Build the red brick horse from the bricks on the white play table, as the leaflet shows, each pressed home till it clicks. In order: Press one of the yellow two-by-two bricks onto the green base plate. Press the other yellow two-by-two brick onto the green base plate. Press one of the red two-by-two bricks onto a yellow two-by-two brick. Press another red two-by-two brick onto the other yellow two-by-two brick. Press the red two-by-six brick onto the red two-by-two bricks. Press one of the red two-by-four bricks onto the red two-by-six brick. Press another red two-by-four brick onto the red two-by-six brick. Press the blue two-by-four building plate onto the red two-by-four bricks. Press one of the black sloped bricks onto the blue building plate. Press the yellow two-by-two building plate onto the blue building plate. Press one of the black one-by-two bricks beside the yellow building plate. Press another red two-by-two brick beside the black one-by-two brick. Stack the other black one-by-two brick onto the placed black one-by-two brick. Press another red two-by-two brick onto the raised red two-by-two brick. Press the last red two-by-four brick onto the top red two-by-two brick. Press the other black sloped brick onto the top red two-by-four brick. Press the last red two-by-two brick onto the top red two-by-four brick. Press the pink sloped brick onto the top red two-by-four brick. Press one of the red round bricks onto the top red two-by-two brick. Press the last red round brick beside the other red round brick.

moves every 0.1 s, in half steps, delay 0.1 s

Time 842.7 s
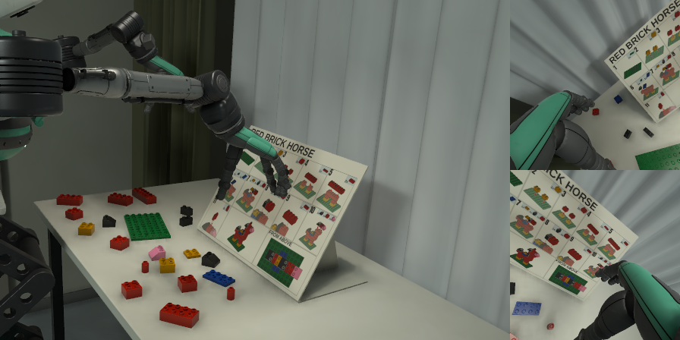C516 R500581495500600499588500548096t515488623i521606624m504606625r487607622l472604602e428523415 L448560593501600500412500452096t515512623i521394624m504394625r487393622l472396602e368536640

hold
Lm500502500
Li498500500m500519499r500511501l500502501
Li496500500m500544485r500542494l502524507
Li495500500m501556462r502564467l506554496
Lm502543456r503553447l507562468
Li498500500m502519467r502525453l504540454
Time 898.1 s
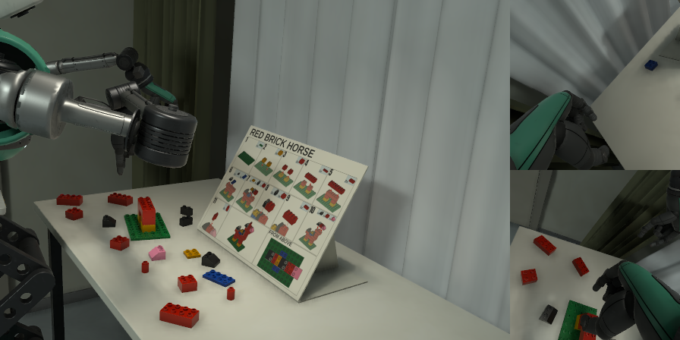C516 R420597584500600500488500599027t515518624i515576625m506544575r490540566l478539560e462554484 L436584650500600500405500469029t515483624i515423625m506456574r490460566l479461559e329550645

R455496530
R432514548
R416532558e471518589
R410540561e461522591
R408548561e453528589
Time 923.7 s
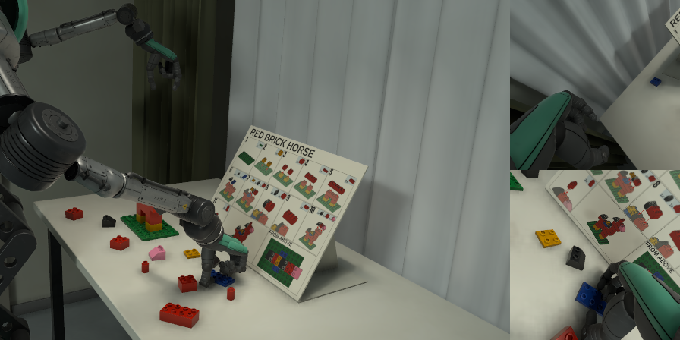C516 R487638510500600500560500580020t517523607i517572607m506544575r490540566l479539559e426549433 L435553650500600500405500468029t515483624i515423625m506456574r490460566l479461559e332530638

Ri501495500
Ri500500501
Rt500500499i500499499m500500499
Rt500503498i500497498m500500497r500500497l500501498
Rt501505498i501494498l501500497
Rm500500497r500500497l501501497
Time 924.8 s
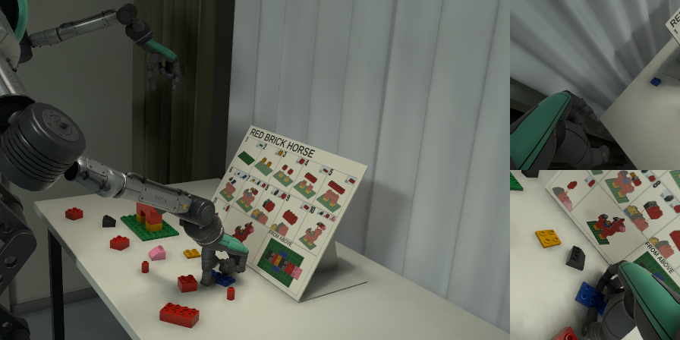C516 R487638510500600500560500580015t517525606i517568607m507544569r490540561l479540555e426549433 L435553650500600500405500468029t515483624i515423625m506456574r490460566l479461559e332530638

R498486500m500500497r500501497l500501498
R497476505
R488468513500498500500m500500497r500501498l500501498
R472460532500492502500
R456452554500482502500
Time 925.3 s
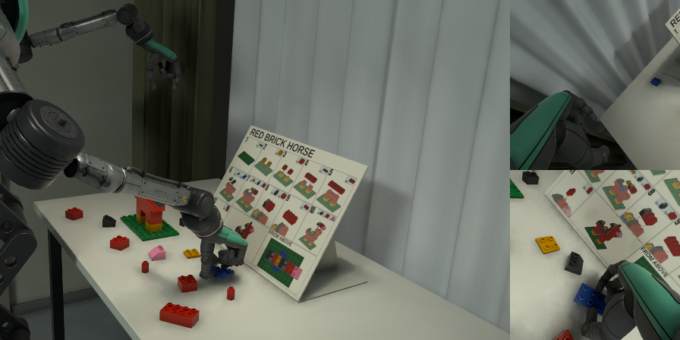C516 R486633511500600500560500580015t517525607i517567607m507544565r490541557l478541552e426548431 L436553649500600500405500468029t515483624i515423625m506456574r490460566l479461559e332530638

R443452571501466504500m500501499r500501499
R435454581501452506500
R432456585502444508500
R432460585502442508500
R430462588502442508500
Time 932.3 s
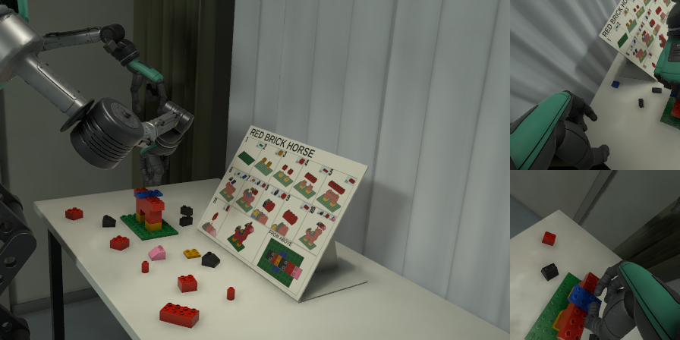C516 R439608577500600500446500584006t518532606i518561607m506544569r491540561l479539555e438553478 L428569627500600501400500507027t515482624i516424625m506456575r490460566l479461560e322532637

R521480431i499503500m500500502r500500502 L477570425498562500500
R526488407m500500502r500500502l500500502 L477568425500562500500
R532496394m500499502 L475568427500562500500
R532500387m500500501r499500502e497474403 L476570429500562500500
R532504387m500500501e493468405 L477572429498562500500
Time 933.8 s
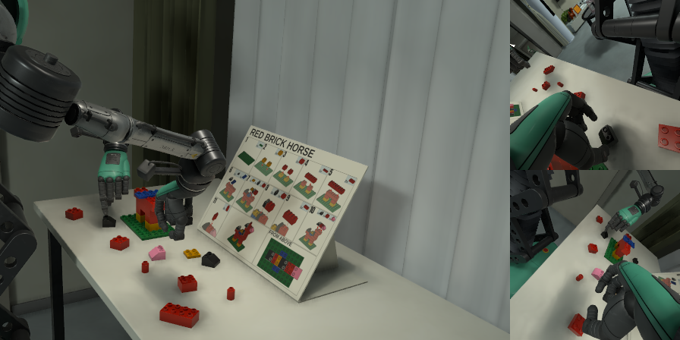C516 R463609495500600500446499584011t518529606i517566607m506544574r490540566l478539559e429529420 L412622578500600501486499599027t515482624i516424625m506456575r490460566l479461560e334556622

R520510437
R514508458
R506504478
R502500491
R500500498
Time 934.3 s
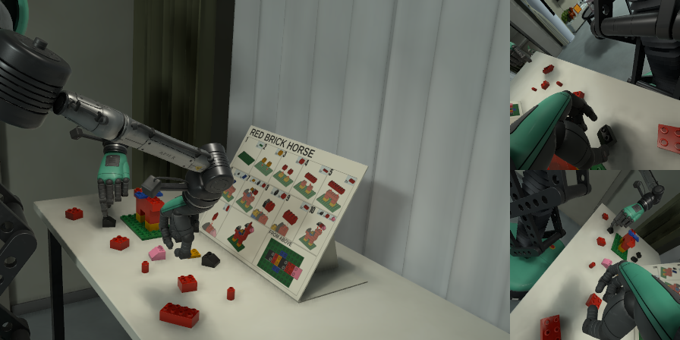C516 R467610482499600500446500584011t518529606i517566607m506544574r490540566l478539559e427524417 L412623578500600501486499599027t515482624i516424625m506456575r490460566l479461560e334556622

hold
hold
L500508502
L501520504500496500500
L501526504t500495500i500504500
L500528502
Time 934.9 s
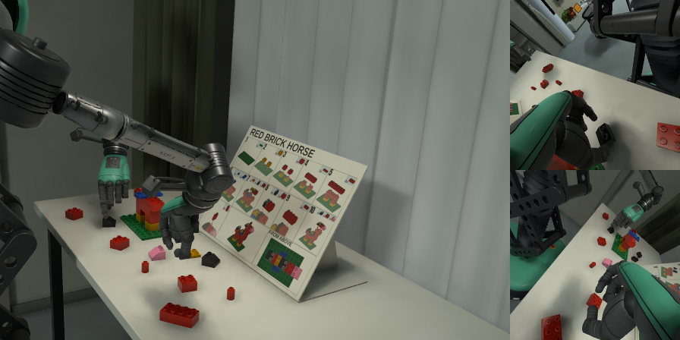C516 R467610482499600500446500584011t518529606i517566607m506544574r490540566l478539559e427524417 L412625578500600501485499599027t515482624i516424625m506456575r490460566l479461560e334557621

L500522500
L500512502t500497500i500504500
Lt500497500
L500500500i500504500
Lt500497500i499504500
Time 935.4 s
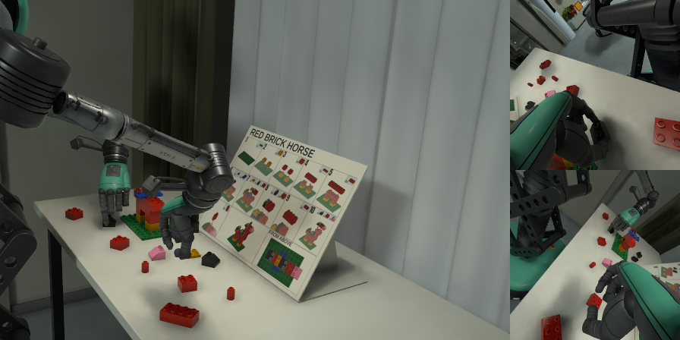C516 R467610482499600500446500584011t518529606i517566607m506544574r490540566l478539559e427524417 L412630578500600500484499599018t515476624i516430625m506456575r490460566l479461560e334558620

Li499504500
Lt500501500i500501500
Lt500495499i501506499m500500498r500500499l500500499
Lt501488498i502512497m500500497r500500497l501500497
Lt501485496i502514496m500500497
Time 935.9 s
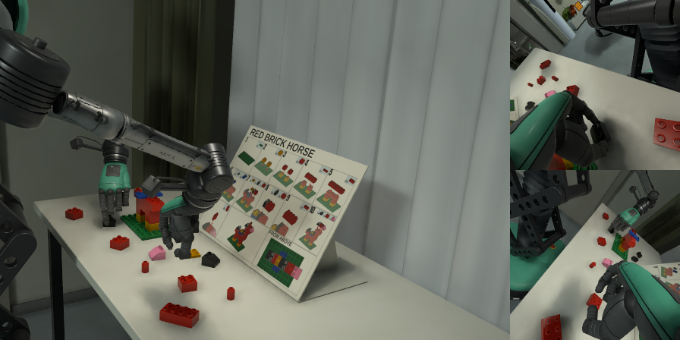C516 R467610482499600500446500584011t518529606i517566607m506544574r490540566l478539559e427524417 L412630578500600501484499599016t515476624i516432625m506456574r490460565l478461559e334558620

Lm500500497r500500497
Lt501484496i501515496m500500497r500500497l501499497
Lm500500497
Lm500500497r500500497
L500488500m500500497r500500497l500500498
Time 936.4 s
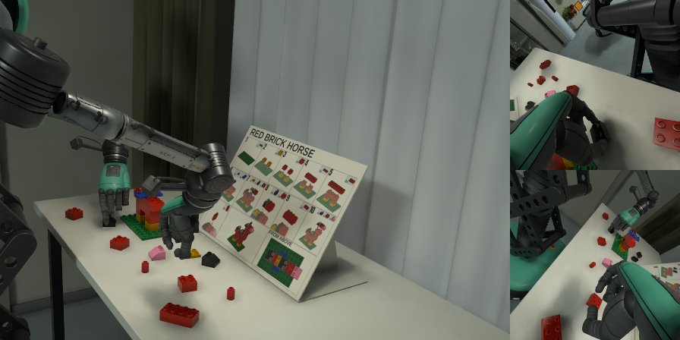C516 R467610482499600500446500584011t518529606i517566607m506544574r490540566l478539559e427524417 L412630578500600501484499599014t515474624i515433625m506456569r490460561l479460555e334558620

L500474500500498500500
L502460500500486500500t501485497m500500497r500499497l500500498
L504450501500466500500
L504452499500450500500
L504460499502442500500t501485496m500499498r499499499l500499499
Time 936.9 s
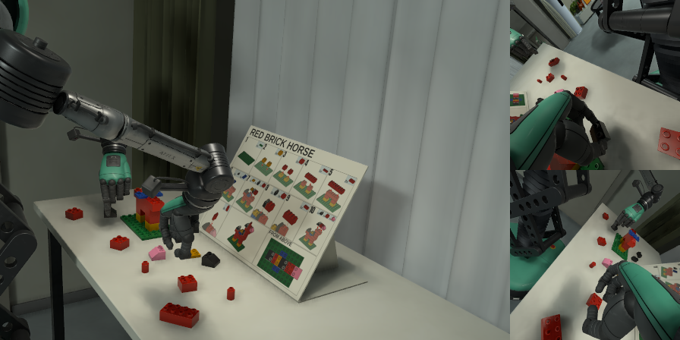C516 R467611482499600500446500584011t518529606i517566607m506544574r490540566l478539559e427524417 L413620579500600501468499595014t515474624i515433625m506456565r490459557l479460552e328555623

L506466501502440500500
L510466500500438500500
L512468500500438502500r500498499l500499499
L514470499500438502500
L516472501500438500500
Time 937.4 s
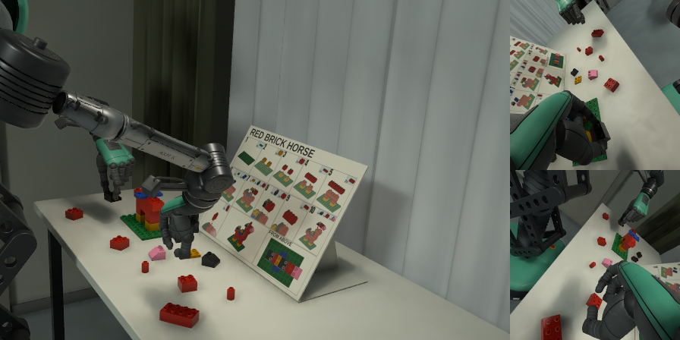C516 R467610482499600500446500584011t518529606i517566607m506544574r490540566l478539559e427524417 L415612578499600501426498567015t515474624i515432625m506455563r490458556l478459551e321553624

L521472502500438500500
L523474502500436502500
L525478501500436502500
L527480503500438502500
L529482502500438502500
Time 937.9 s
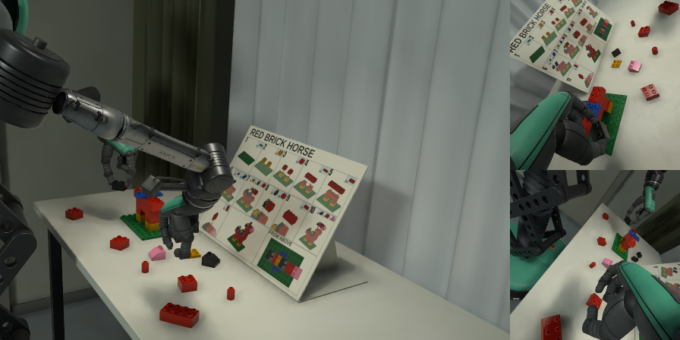C516 R467610482499600500446500584011t518529606i517566607m506544574r490540566l478539559e427524417 L420605579498600500401498515015t515474624i515432625m506455563r490457556l478458551e319560616

L529486502500438502500
L531488502500438502500
L532492506502444500500t500485496i503516496
L534498507502452500500
L529506511500468502500
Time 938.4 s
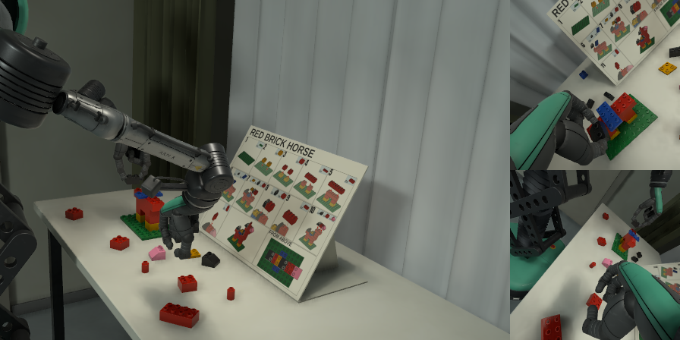C516 R467610482499600500446500584011t518529606i517566607m506544574r490540566l478539559e427524417 L429601581498600498410497456015t515474624i515432625m506455563r490457556l478458551e331572599

L519516514500484502500
L509516513500494500500
L501508506500498500500
hold
hold
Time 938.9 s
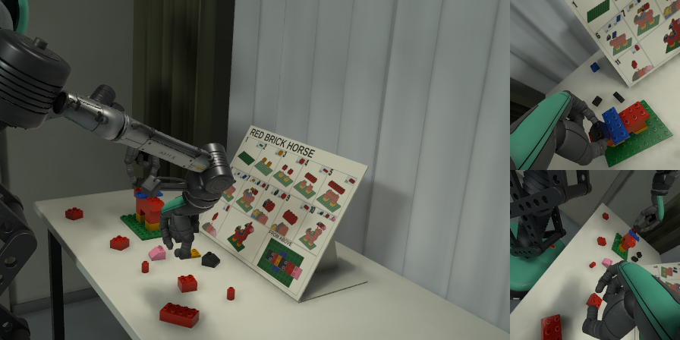C516 R467610482499600500446500584011t518529606i517566607m506544574r490540566l478539559e427524417 L433604583498600497416496445015t514473624i516432625m506455563r490457556l478458551e333573597

L500502502
L498512519504500497500e489494515
L495522534505500495500
L495520527
L499512515
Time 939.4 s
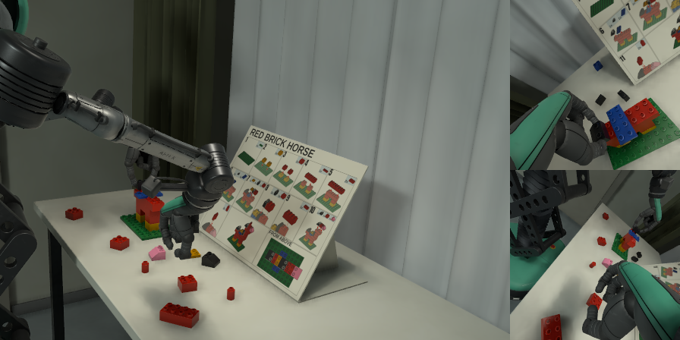C516 R467610482499600500446500584011t518529606i517566607m506544574r490540566l478539559e427524417 L432607588500600500416499445015t514473624i516432625m506455563r490457556l478458551e331572599

L501508506
L502506502
hold
L500504502
Lt503485496i502515496
hold
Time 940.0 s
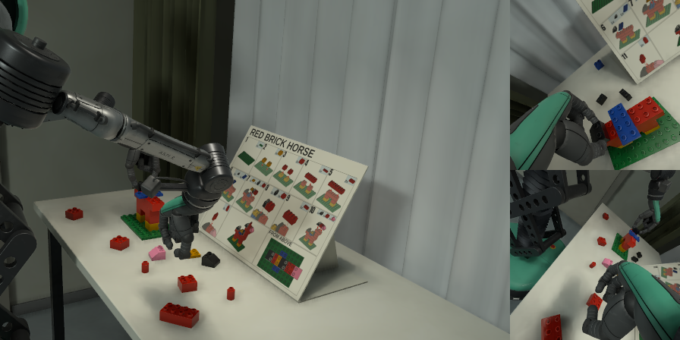C516 R467610482499600500446500584011t518529606i517566607m506544574r490540566l478539559e427524417 L432608589500600500416500445015t514474624i516433625m506455563r490457556l478458551e330571600

Lt503484495i502516495
L500506500t503482495i502517495
L500510498
L500514498
L498518500
L498516500
L498516500500500502500
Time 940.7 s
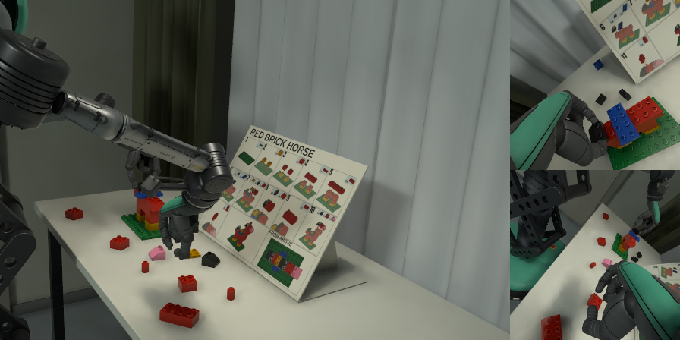C516 R467610482499600500446500584011t518529606i517566607m506544574r490540566l478539559e427524417 L433609589501600500416500445015t515474624i516433625m506455563r490457556l478458551e330571600

hold
hold
L498504500
L498492502498500500500
L497492507491500494500
L498496509483500487500
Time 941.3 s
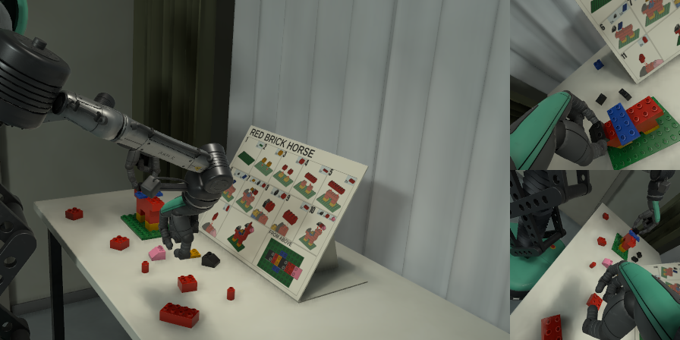C516 R467611482499600500446500584011t518529606i517566607m506544574r490540566l478539559e427524417 L432609589500600499416500445015t515474624i516433625m506455563r490457556l478458551e330572600

L497502505486502491500
L498502502
L500502500
hold
hold
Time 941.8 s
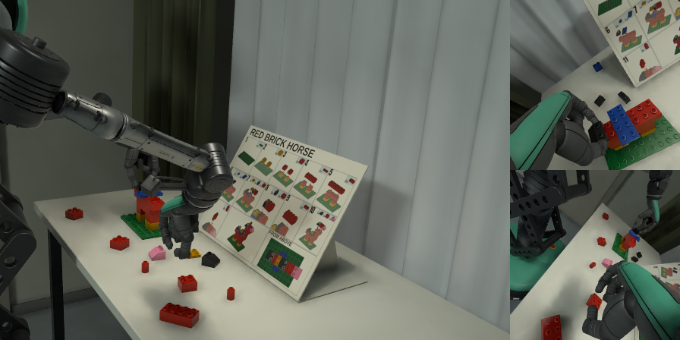C516 R467610482499600500446500584011t518529606i517566607m506544574r490540566l478539559e427524417 L432609590506599491416500446015t515474624i516433625m506455563r490457556l478458551e326571601

hold
L500506500t503477493i503521493
L500510500t503476492i503523492
L500518500t503475492i503524492
L500526498
L498526500
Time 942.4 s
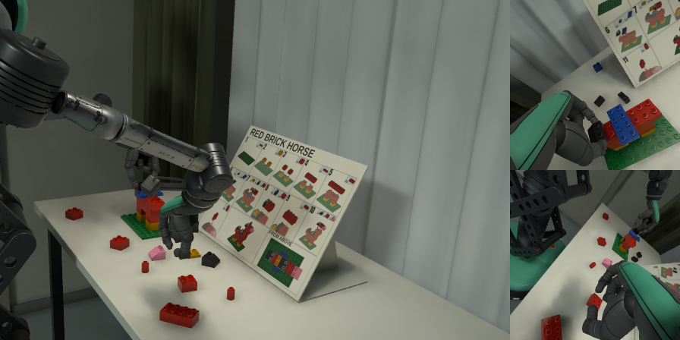C516 R467610482499600500446500584011t518529606i517566607m506544574r490540566l478539559e427524417 L433609590507599491416501446014t515474624i515433625m506455563r490457556l478458551e326571601

hold
hold
L500512498t502482495i503518495
L500500498t501494499i501506499
L500500500t500501500i500499500
